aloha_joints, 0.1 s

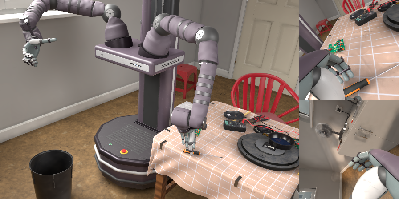R joints 50 63 68 100 24 17 6, 676 -23 448, -6 99 16, 91 12 -41, 114, tips 15 -24 137, 21 109 141, 4 109 141, -13 110 136, -28 111 118. L joints 68 64 17 78 123 -68 14, 297 551 25, -9 19 -98, 90 44 0, 42, tips 15 -13 140, 21 -71 141, 4 -70 141, -12 -71 136, -28 -73 121. Torso joints 468. Camera 1389 1103 810, -73 -55 -41, -63 78 7
[1.183, 1.109, 0.296, 1.366, 2.148, -1.184, 0.250, 0.37, 0.015, -0.013, 0.140, 0.021, -0.071, 0.141, 0.004, -0.070, 0.141, -0.012, -0.071, 0.136, -0.028, -0.073, 0.121, 0.878, 1.094, 1.179, 1.737, 0.427, 0.302, 0.101, 1.00, 0.015, -0.024, 0.137, 0.021, 0.109, 0.141, 0.004, 0.109, 0.141, -0.013, 0.110, 0.136, -0.028, 0.111, 0.118, 0.468]

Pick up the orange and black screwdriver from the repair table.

[1.180, 1.127, 0.291, 1.348, 2.145, -1.178, 0.250, 0.37, 0.015, -0.013, 0.140, 0.021, -0.071, 0.141, 0.004, -0.071, 0.141, -0.012, -0.071, 0.136, -0.027, -0.074, 0.121, 0.880, 1.094, 1.180, 1.737, 0.427, 0.302, 0.100, 1.00, 0.015, -0.024, 0.137, 0.021, 0.109, 0.141, 0.004, 0.109, 0.141, -0.013, 0.110, 0.136, -0.028, 0.111, 0.118, 0.468]
